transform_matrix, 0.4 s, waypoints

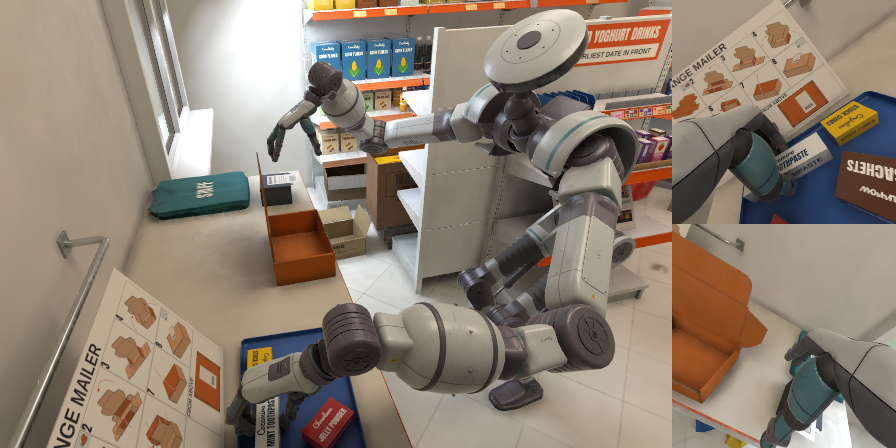R 771 -267 1015, 0 8 -100, 100 0 0, 119, tips 21 -14 152, 30 130 154, 6 130 155. L 958 526 833, 17 -2 -98, -98 10 -17, 39, tips 22 -26 153, 29 -85 155, 6 -85 154. Base. Camera 916 999 1509, -18 -84 -52, -97 23 -3
right matrix: -0.001 1.000 -0.002 0.771 0.997 0.001 0.083 -0.267 0.083 -0.002 -0.997 1.015; gripper: 0.119; thumb: 0.021 -0.014 0.152; index: 0.030 0.130 0.154; middle: 0.006 0.130 0.155
left matrix: -0.100 -0.980 0.173 0.958 -0.995 0.098 -0.020 0.526 0.003 -0.174 -0.985 0.833; gripper: 0.039; thumb: 0.022 -0.026 0.153; index: 0.029 -0.085 0.155; middle: 0.006 -0.085 0.154
base: 0.000 0.000 0.000

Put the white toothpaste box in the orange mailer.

right matrix: -0.003 1.000 -0.003 0.771 0.997 0.004 0.082 -0.267 0.082 -0.002 -0.997 1.015; gripper: 0.118; thumb: 0.021 -0.013 0.152; middle: 0.005 0.130 0.155
left matrix: -0.100 -0.980 0.173 0.957 -0.995 0.098 -0.020 0.526 0.003 -0.174 -0.985 0.833; gripper: 0.022; thumb: 0.022 -0.036 0.152; index: 0.030 -0.078 0.153; middle: 0.006 -0.082 0.154
